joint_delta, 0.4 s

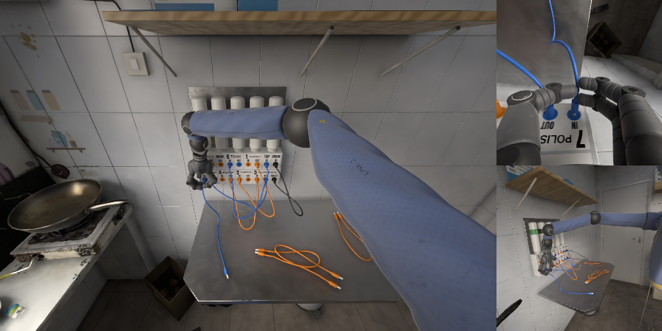R joints 101 -13 -108 61 -69 15 65, 848 339 203, 10 12 -99, -20 98 9, 0, tips 0 -15 159, 15 7 161, -15 7 160. Torso joints 714. Base. Head 7 31. Camera 147 11 773, 85 11 -52, 13 -99 0

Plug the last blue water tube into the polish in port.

R499494496481500506489501t500503498i500496498m500497499 B500500500 E500500
